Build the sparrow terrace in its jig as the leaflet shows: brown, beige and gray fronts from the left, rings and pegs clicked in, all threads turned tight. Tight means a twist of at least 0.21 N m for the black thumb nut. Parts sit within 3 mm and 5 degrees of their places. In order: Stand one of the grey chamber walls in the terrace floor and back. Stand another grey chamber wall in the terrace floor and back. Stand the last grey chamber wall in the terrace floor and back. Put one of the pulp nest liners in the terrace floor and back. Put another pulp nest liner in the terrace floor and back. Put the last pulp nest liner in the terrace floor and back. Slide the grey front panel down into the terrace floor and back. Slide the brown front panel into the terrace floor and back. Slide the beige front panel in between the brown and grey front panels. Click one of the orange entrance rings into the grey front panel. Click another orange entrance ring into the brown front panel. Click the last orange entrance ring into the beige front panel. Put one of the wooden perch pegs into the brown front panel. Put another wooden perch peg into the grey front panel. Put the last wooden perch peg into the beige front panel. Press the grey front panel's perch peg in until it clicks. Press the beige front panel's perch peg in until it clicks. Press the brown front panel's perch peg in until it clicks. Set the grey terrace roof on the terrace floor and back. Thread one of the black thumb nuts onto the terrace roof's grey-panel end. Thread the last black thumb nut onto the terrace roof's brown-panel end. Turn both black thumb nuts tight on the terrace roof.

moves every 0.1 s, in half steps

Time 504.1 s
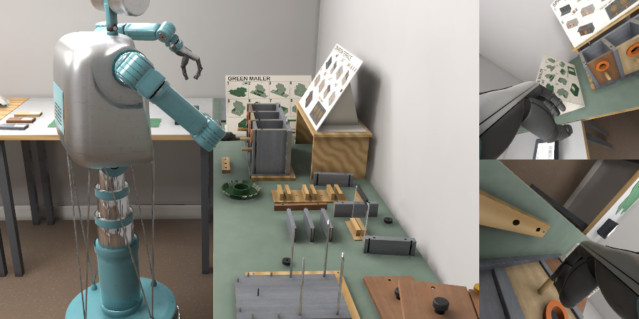C521 R500675759592526531460545580000t521544580i517547624m506543574e477636657 L449623818500600501412501453029t515475624i524432625m506431625e358578829

Ri502490496
Ri502490496
R535498499
R537500500i501491496
hold
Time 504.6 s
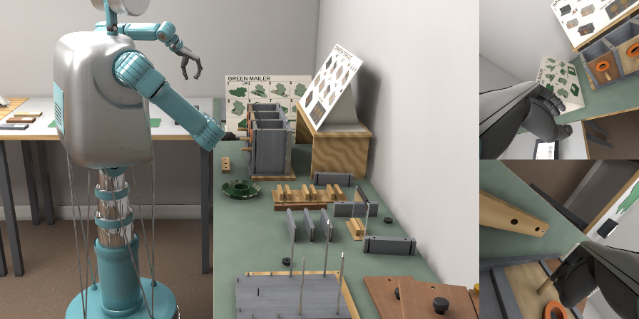C521 R500675760592526530461545580000t521544580i518545624m506543574e477636658 L449623818500600501412501453029t515475624i524432625m506431625e358578829

hold
Ri501494498
R537496494i501495498
R534496494
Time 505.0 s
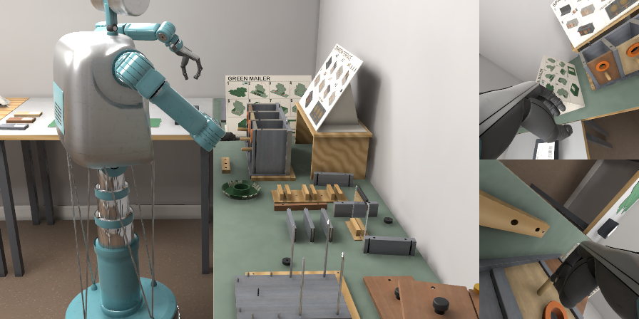C521 R500675760592526530461545580000t521544580i518545623m506543574e476636658 L449623818500600501412501453029t515475624i524432625m506431625e358578829

R518498496
R499500499
R473500510i501495498
R453500527i501495498
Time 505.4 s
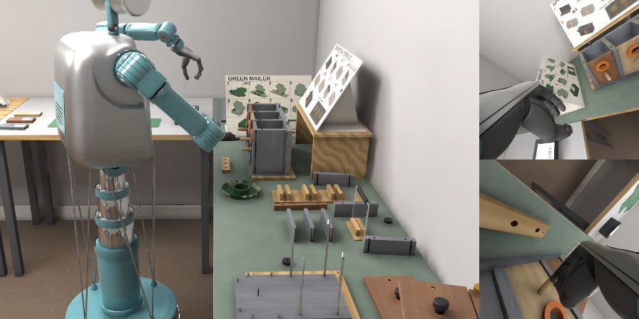C521 R499675760593525528463546581000t521544580i518543623m506543574e475638659 L450623818500600501412500453029t515475624i524432625m506431625e358578829

R457500562i500499500
R479500592i499501500
R493498606i499502501
R494500602e472468602
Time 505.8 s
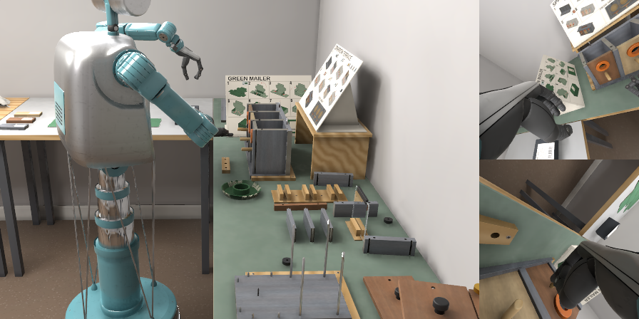C521 R493675777593524528464546581000t521544580i518544623m506543574e468638676 L450623818500600501412500453029t515475624i524432625m506431625e358578829

R494498582i500502501e480460588
R497498559e482468564
R499500533i500502501e487486533
Ri499502501
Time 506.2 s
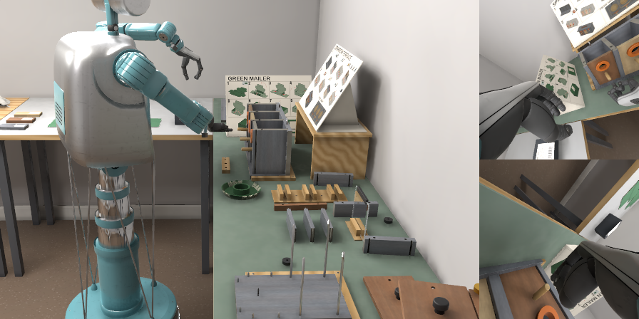C521 R492675790593524528464546581000t521544580i518546624m506543574e464632690 L449623818500600501412500453029t515475624i524432625m506431625e358578829

hold
hold
R511498500
R520496500
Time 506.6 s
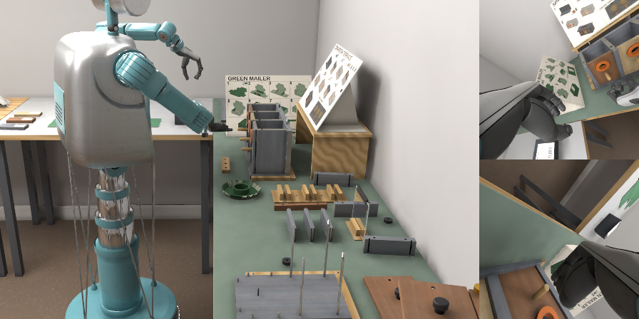C521 R493675790593524528463546581000t521544580i517548624m506543574e464631690 L449623818500600501412500453029t515475624i524432625m506431625e358578829

R524496499
R523496497
R521498499
R518500501
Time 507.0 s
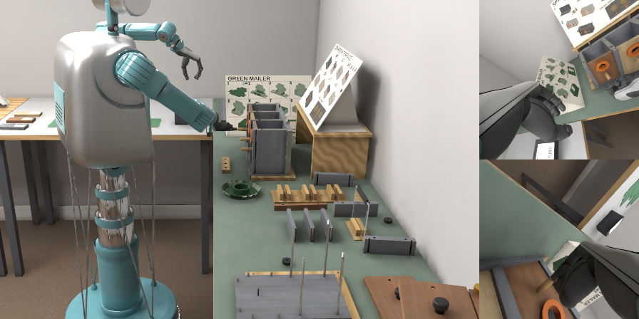C521 R497674790593525528463546581000t521544580i517548624m506543574e466630689 L449623818500600501412500453029t515475624i524432625m506431625e358578829

R516502501i500499500
R518506499
R521506499i500498499
R525504497
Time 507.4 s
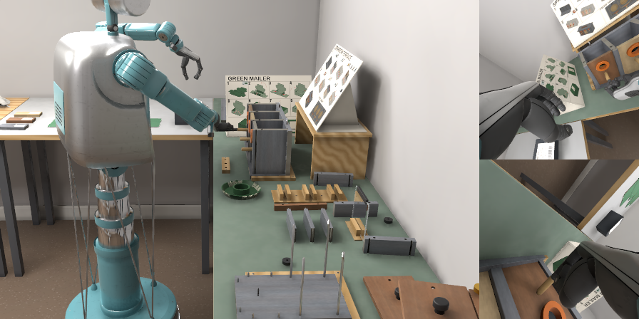C521 R498675791592525529462545581000t521544580i517549625m506543574e466630690 L449623818500600501412500453029t515475624i524432625m506431625e358578829

hold
Ri500501500
hold
hold
R531500492
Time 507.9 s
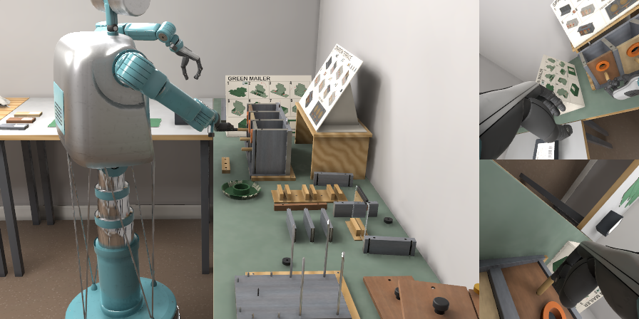C521 R498675791592525530462545581000t521544580i517548625m506543574e466630690 L449623818500600501412500453029t515475624i524432625m506431625e358578829

R537500489
R540498486
R542498486
R538502487
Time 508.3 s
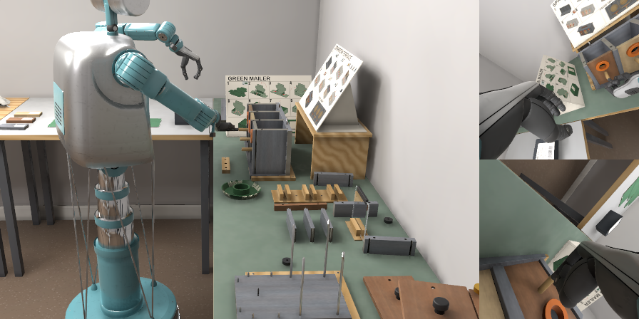C521 R499674790592526530461545581000t521544580i517549625m506543574e467630689 L449623818500600501412501453029t515475624i524432625m506431625e358578829

R537506489
R537506492
R537502494
hold
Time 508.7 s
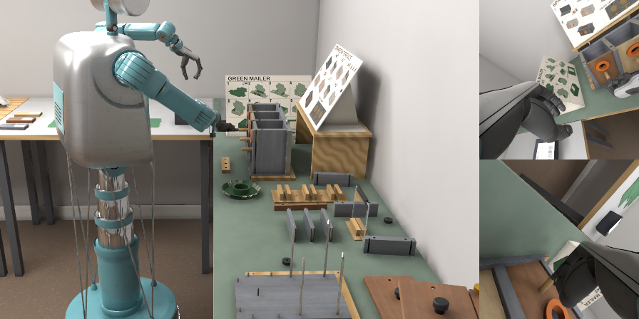C521 R499674790592526531461545580000t521544580i517548624m506543574e467630688 L449623818500600501412501453029t515475624i524432625m506431625e358578829

hold
hold
R524502499
R511502500
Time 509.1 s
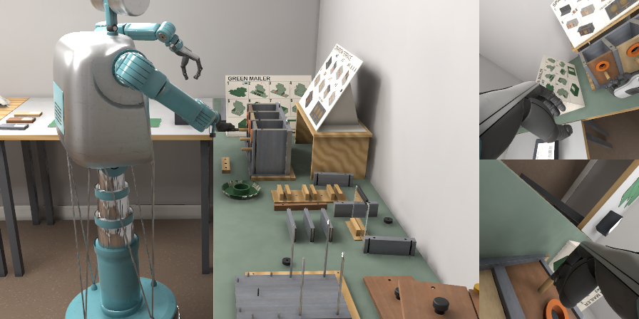C521 R499674790592525530461545581000t521544580i517548624m506543574e467630689 L449623818500600501412501453029t515475624i524432625m506431625e358578829

R496502501
R479500499
R466500500
R463500500i499502501
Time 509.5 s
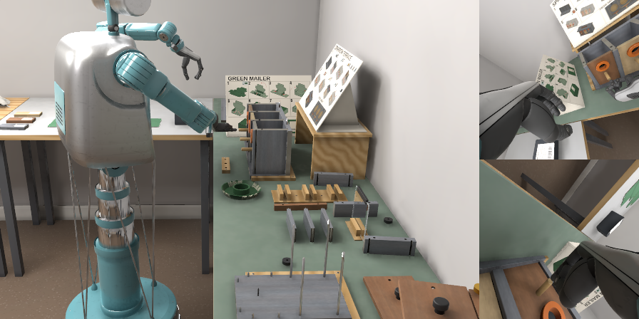C521 R496675790593525528463546581000t521544580i518546624m506543574e465631689 L450623818500600501412500453029t515475624i524432625m506431625e358578829

R477500500
hold
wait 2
Ri500499500
Lt500503501i500494502m500498501
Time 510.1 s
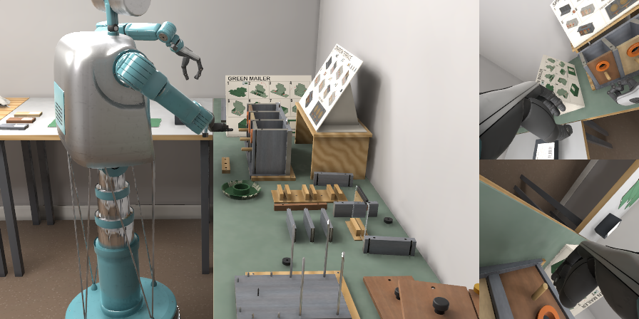C521 R493675790593524528463546581000t521544580i517549625m506543574e464632689 L449623818500600501412500453029t515475624i524432625m506431625e358578829

Lt500515502i500482502m500489502
Lt500527501i499470500m499475502
Lt500532498i498471498m498473501
Lt500524497i498480497m498473498
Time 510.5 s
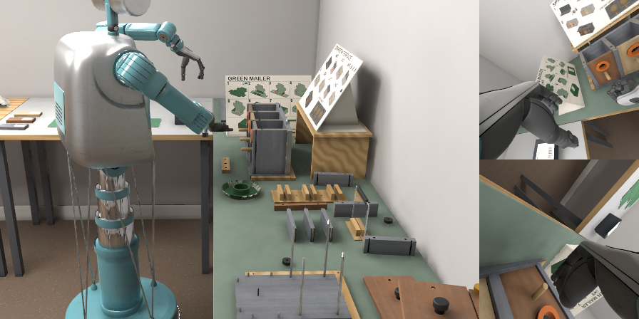C521 R493675790593524528463546581000t521544580i517547624m506543574e464632689 L449623818500600501412500453067t515494626i523409627m506415628e358578829

hold
Li499497499
hold
R500496500 L497502503t500493501i500503501m500503500
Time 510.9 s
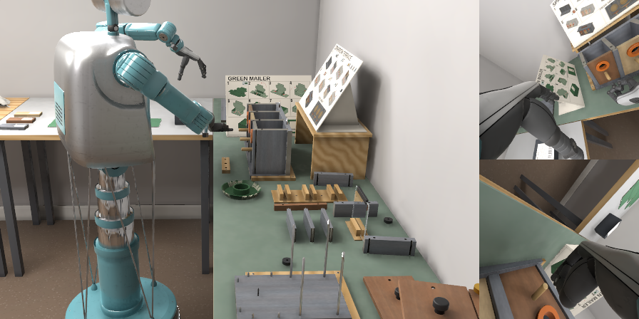C521 R493675790593524528463546581000t521544580i517547624m506543574e464632689 L449623818500600501412500453096t515512623i521395624m504394625e358578829

R500474497501500501500 L489512520t500487501i500508501m500509500
R503446492504502504500e535474490 L480526540501502501500t500485501i500512501m500512500
R510430467510510516500e555470468 L469540559503504503500t500487500i500512500m500512500
R517428441518518527500e559484441 L462548572503506503500t500488500i500510500m500512500
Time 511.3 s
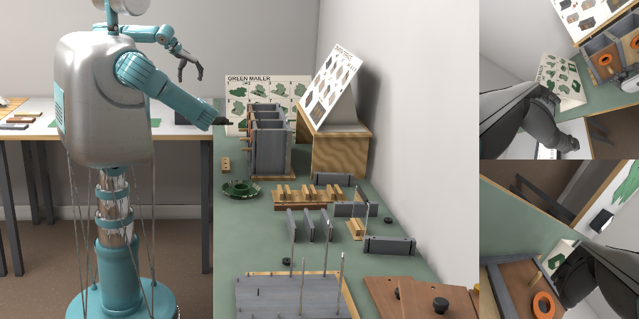C521 R493665787592528527463541583000t521544580i517547624m506543574e471628686 L446628825499600502411500454075t515496624i521407626m504405625e352581829

R521430422523522534500 L459550578504506501500t500486500i500511500m500512500
R524428417525524534500 L459550578504504501500t500491500i500511500m500512500
R527428417527524535500 L459550578504504501500t500494500i500510500m500512500
R526430418525524537500 L459550581504504501500t500497500i500504500m500505500
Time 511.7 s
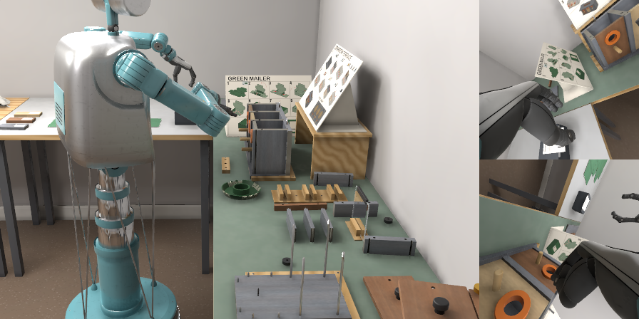C521 R497653772588544520469520593000t521544580i517547624m506543574e480628669 L438637840498600504410500457051t515485624i521419626m504418625e343584827

R526430415525524537500 L459550581504506501500i500505500m500505500
R526430415525524537500 L457552579504506501500t500497500i500504500m500503500
R527432417525524537500 L459552578504504501500t500498500m500502500
R528432415525526537500e516486431 L460550579504504501500t500499500m500501500
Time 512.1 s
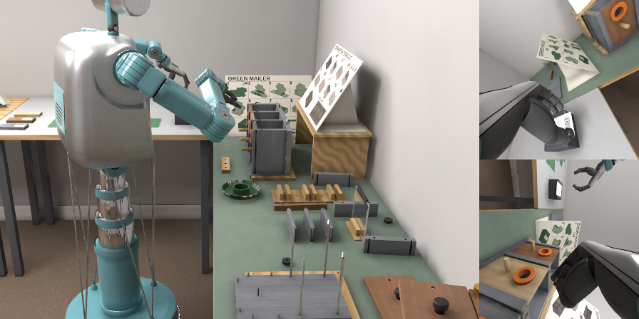C521 R502637753574565516485493599000t521544580i517547624m506543574e484628654 L428650859497600507408500461042t515482624i521425626m504425625e340586825

R528436412525528537500 L460550579506506503500t500499500
R528442410523532537500 L457550579507506501500
R530456405520536537500 L457550579506504500500
R531468404516540535500 L459552581504504501500
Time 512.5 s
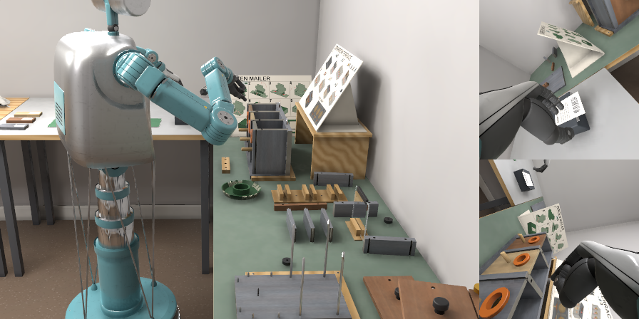C521 R507625734558580514511475596000t521544580i517547624m506543574e486625640 L419660876497599510407500465041t515481624i521426626m504425625e342587826

R531482404511544537500 L462550578506506503500
R531492407507546535500 L463546573506506503500e545516511
R530498405506548534500 L469538559504504501500
R531498404506548534500 L479524544
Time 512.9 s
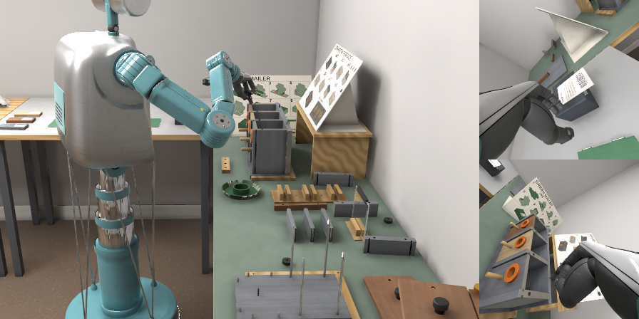C521 R513623713539592504547476585000t521544580i517547624m506543574e485623630 L412670891495599513405500468040t515481624i521426626m504425625e351591828

R531498404506546534500 L489514523503502500500
R533498405506546534500 L497504508
R531500407506546534500
R527500411504542533500 L500500500
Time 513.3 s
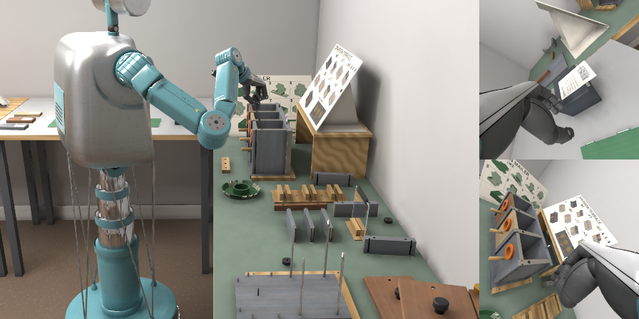C521 R519623693515599500577488563000t521544580i517547624m506543574e482621620 L410672894496599514405500469040t515481624i521426626m504425625e353593829

R523500426503534525500
R517500446501526518500e496476467
R509500472500514511500e499478476
hold
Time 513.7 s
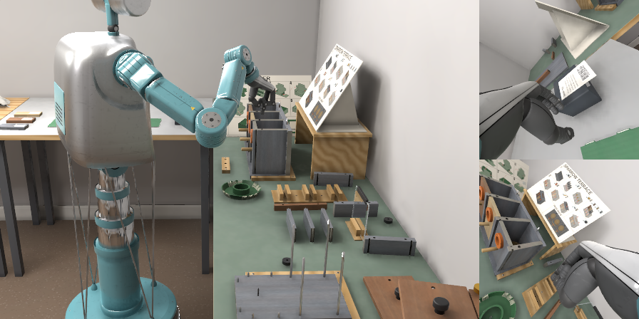C521 R522623681501600500588499547000t521544580i517547624m506543574e481617613 L410672894496599514405500469040t515481624i521426626m504425625e353593829

hold
R501500501
hold
B502501498
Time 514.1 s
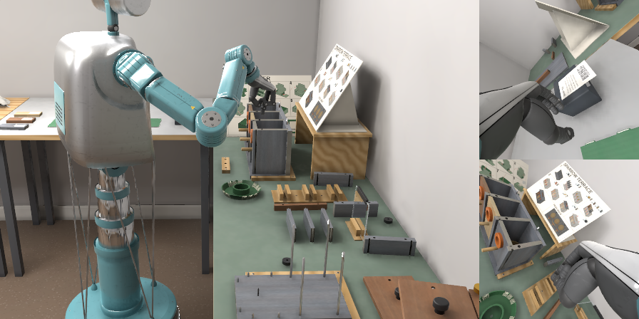C521 R522623681500600500588500547000t521544580i517547624m506543574e481616613 L410672894496599514405500469040t515481624i521426626m504425625e353593829

B507507494
B515515489
B524523483
B531530478
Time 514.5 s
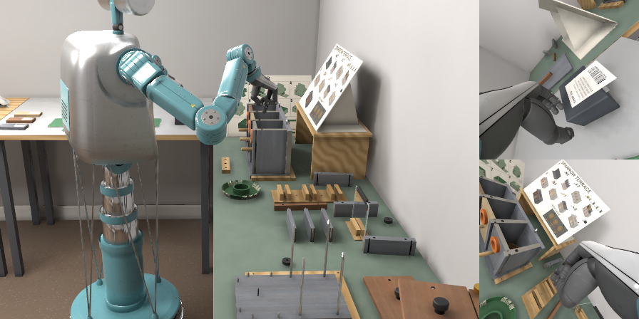C521 R524623684500600500590500544000t521544580i517547624m506543574e481616618 L419671900496599514404500472040t515481624i521426626m504425625e360593837

B537535474
B542539470
B545542468
B547544467
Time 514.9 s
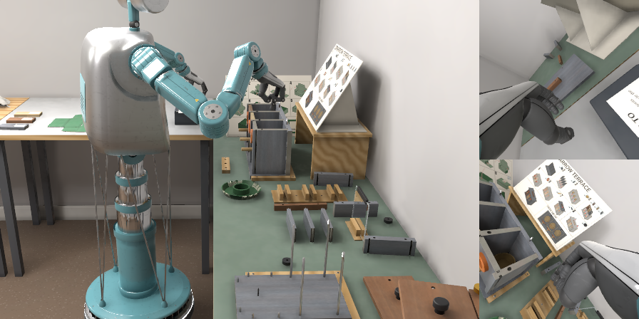C521 R532623697500600500594500535000t521544580i517547624m506543574e482616633 L450672923497599514402500482040t515481624i521426626m504425625e382593862

B547544466
B545542467
B543540469
B539536472
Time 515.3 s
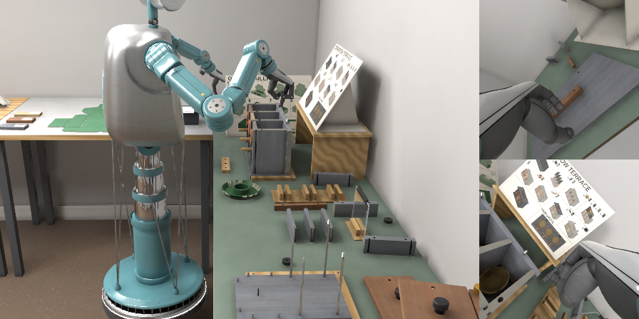C521 R541623708500600500597500525000t521544580i517547624m506543574e485616649 L482672941499599515400500492040t515481624i521426626m504425625e408593888

B533531476
B526525481
B519519486
B511511492
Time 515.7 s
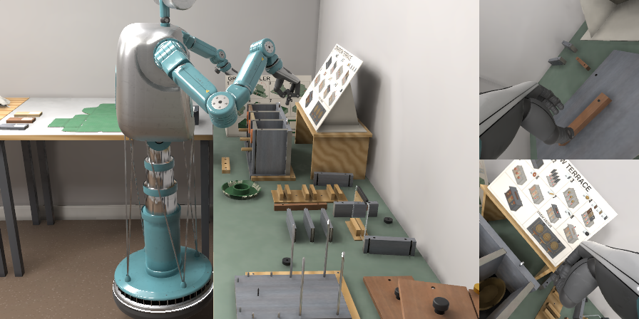C521 R546623714500600500598500520000t521544580i517547624m506543574e488616659 L500672949499599515400500497040t515481624i521426626m504425625e426593902

hold
hold
L499524496 B500500500
L503554497
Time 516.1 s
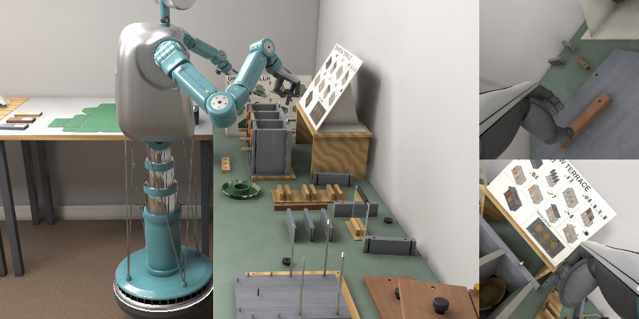C521 R546623713500600500598500520000t521544580i517547624m506543574e488616660 L500675949500599515400500497040t515481624i521426626m504425625e428594903

L507576499
L504576499
L499564496e524556482
L499546499e514548483
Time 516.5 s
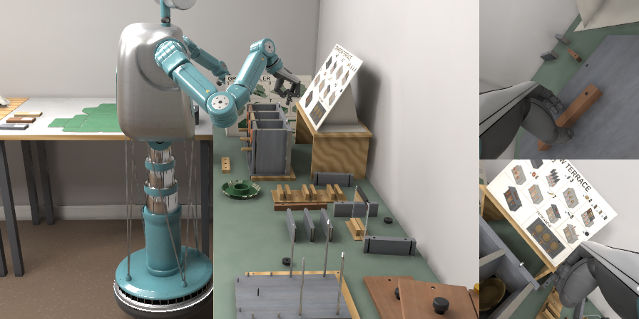C521 R546623713500600500598500520000t521544580i517547624m506543574e488616660 L501689948500599514400500497040t515481624i521426626m504425625e434604900

L499526501
hold
L500500500
hold
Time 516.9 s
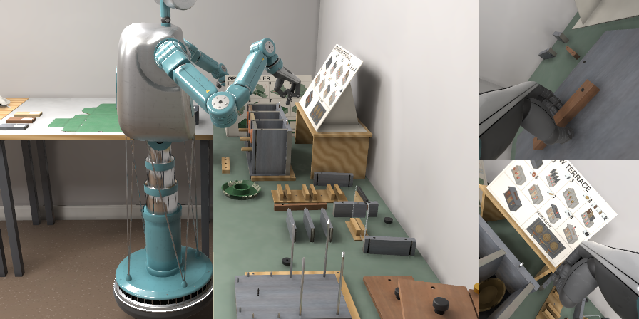C521 R546623714500600500598500520000t521544580i517547624m506543574e488616660 L501691949500599515400500497040t515481624i521426626m504425625e435608898

hold
Lt500495500i500506500m500505500
hold
Lt500495500i500506500m500505500
Lt500496500i500507500m500505500
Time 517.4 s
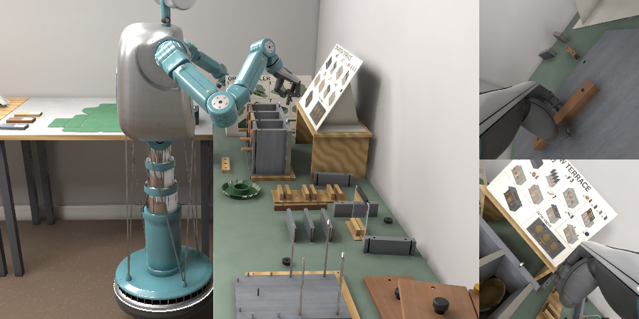C521 R546623714500600500598500520000t521544580i517547624m506543574e488616660 L501691949500599515400500497031t515476624i521431626m504430625e435608898

Lt500496500i500506500m500505500
Lt500496500i500507500m500505500
Lt500495500i500502500m500505500
Lt500495500i500501499m500505500
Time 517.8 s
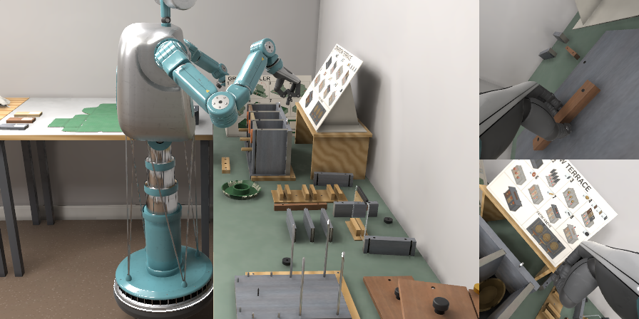C521 R546623714500600500598500520000t521544580i517547624m506543574e488616660 L501691949500599515400500497021t516472625i521436626m504435626e435608898

Lt500495500m500501500
Lt500495500
Lt500499500i500502500m500502499
Lt501484494i499512496m500508497
Lt503469486i499523491m500514494
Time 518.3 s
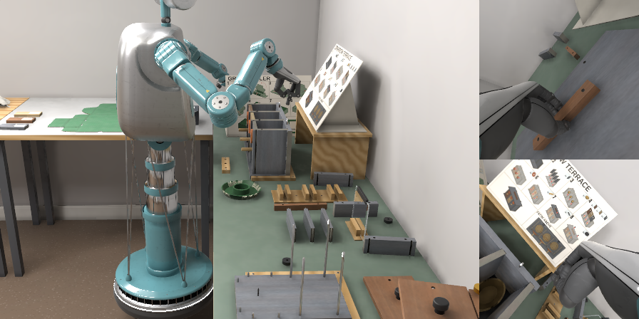C521 R546623714500600500598500520000t521544580i517547624m506543574e488616660 L501691949500599515400500497014t516466624i521437625m504437625e435608898

Lt505459477i499530486m501518492
L500494500
L500486500
L499474501i500529486
L499460501
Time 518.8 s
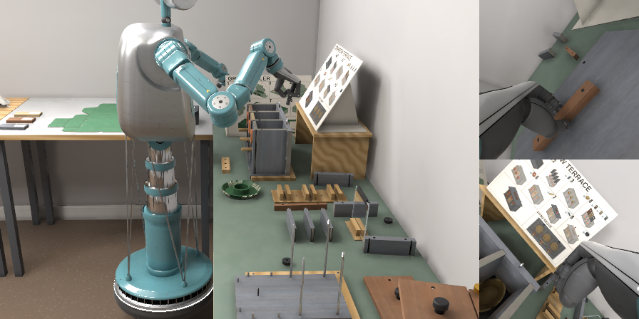C521 R546623714500600500598500520000t521544580i517547624m506543574e488617660 L501691949499599514400500498013t516466624i520438625m505437626e434606899

L500446500
L500426497
L499410499
L499396499
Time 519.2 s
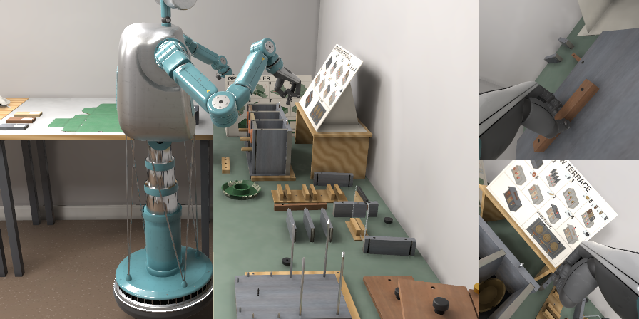C521 R546623714500600500598500520000t521544580i517547624m506543574e488616660 L500678949499599515400500497013t516466624i520438625m505438626e428597903

L500390497
L500382497
L500380497
L500378497
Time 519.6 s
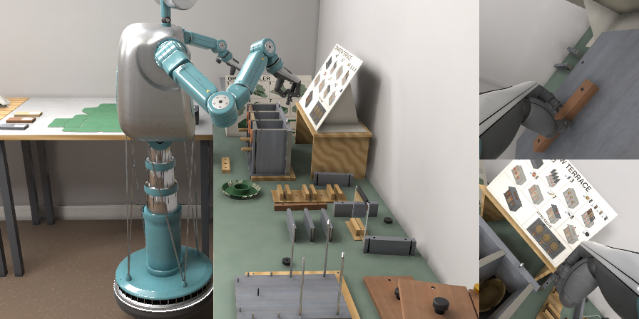C521 R546623714500600500598500520000t521544580i517547624m506543574e488616660 L500656948499599515400500497013t516466624i520438625m505438626e419589904

L500380497
L501380499
L501380499
L500380497
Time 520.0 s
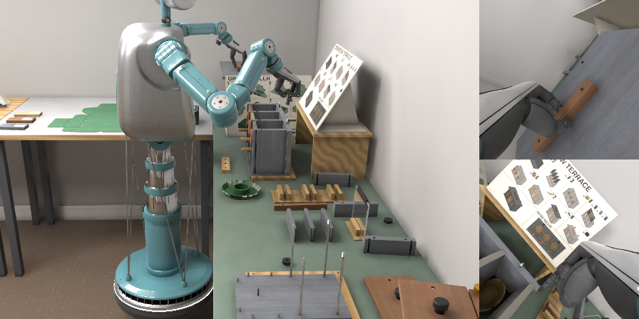C521 R546623714500600500598500520000t521544580i517547624m506543574e488616660 L500632949499599515400500497013t517466624i520438625m505438626e417585904

L500384489
L501388473
L504406456
L504432439
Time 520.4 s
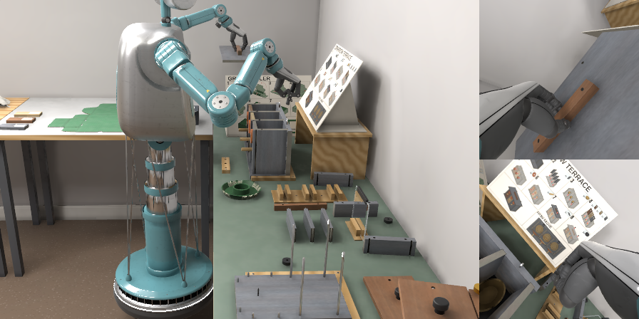C521 R546623714500600500598500520000t521544580i517547624m506543574e488616660 L500611944500599515400500497013t517466624i520438625m505438625e417582904

L503458438
L501470448
L500480466
L500488483
